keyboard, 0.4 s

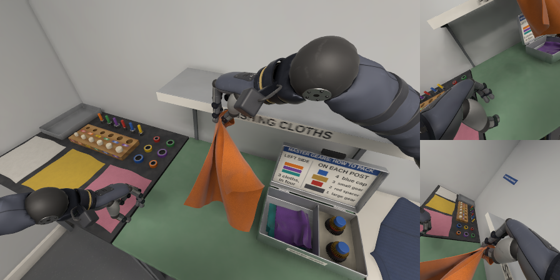R 23 243 337, -20 95 24, -61 -31 73, 0, tips 14 38 125, 25 48 125, 6 50 127, -11 43 56, -22 42 51. L -233 538 262, 25 97 -6, -44 5 -90, 35, tips 15 -22 125, 24 -72 125, 6 -72 125, -10 -40 66, -21 -39 59. Head 0 43. Camera 721, 0 68 73, 100 0 0

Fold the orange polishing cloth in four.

R> d4 f15 s29 k4 q8 l3 L> d7 r7 s8 k6 e1 l9 x1
